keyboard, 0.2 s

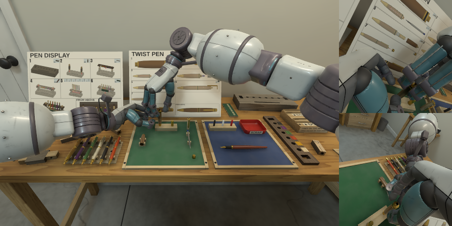R -35 326 539, 0 100 1, -85 0 -53, 22, tips 22 37 154, 34 79 155, 9 79 155. L -59 375 540, 91 41 7, 12 -10 -99, 13, tips 24 -34 134, 26 -81 136, 8 -54 93. Base. Head 0 32. Camera 419, 0 54 84, 100 0 0

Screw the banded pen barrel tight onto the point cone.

R> a1 q15
